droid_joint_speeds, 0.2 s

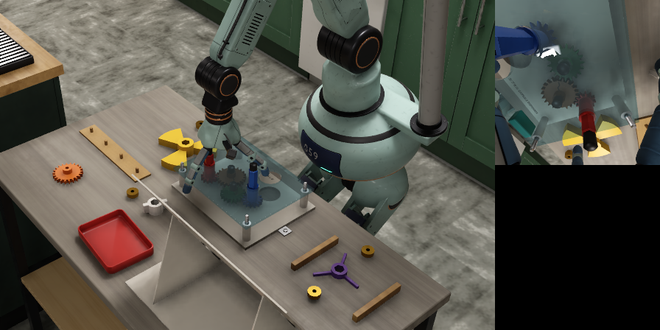R joints 0 12 124 0 34 51, 363 0 50, -1 0 -100, 63 -78 -1, 142, tips 0 -105 130, 92 53 131, -92 53 132. Torso joints 165. Base. Camera 1171 1030 1115, -51 -59 -63, -77 64 2

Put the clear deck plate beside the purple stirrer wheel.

[0.00, 0.07, 0.02, 0.00, -0.10, 0.01, 0.00, 0.000, 0.000, 0.000, 0.000, 0.000, 0.000, 0.000, 0.000, 0.000, 0.000, 0.000, 0.000, 0.00]
